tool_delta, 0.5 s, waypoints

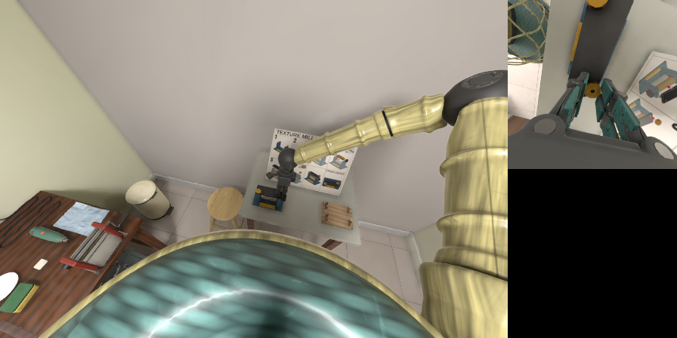R 142 742 457, 1 100 0, 20 0 98, 24. Camera 863, 0 78 62, 100 0 0

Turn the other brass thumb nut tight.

R501499500500501616492
